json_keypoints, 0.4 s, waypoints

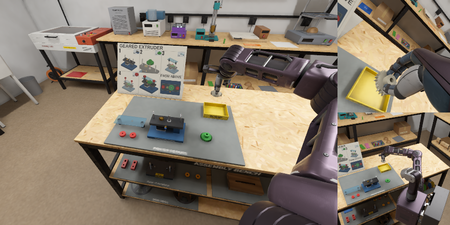R 521 -451 158, 0 0 -100, 75 -66 -1, 15, tips 13 24 104, 20 51 105, 6 52 105, -8 35 47, -18 35 43. Base. Head -24 42. Camera 127 -37 492, 68 -30 -67, -40 -92 0
{"arm": {"points": [521.1, -451.3, 278.3, 507.6, -439.2, 158.4, 533.8, -462.4, 158.2], "thumb": [13.4, 23.8, 104.1], "index": [19.9, 51.2, 105.3], "middle": [5.5, 51.6, 105.1], "ring": [-8.1, 35.3, 47.5], "little": [-18.2, 34.7, 42.8]}, "base": [0.0, 0.0, 0.000], "head": [-0.413, 0.729]}

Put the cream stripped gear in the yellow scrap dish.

{"arm": {"points": [523.3, -474.1, 211.1, 516.1, -467.2, 91.0, 531.2, -481.1, 91.1], "thumb": [14.8, 37.8, 100.1], "index": [19.2, 44.4, 102.8], "middle": [5.1, 44.8, 102.2], "ring": [-8.2, 35.4, 47.5], "little": [-18.0, 34.8, 42.7]}, "base": [-0.1, 0.0, -0.001], "head": [-0.411, 0.730]}
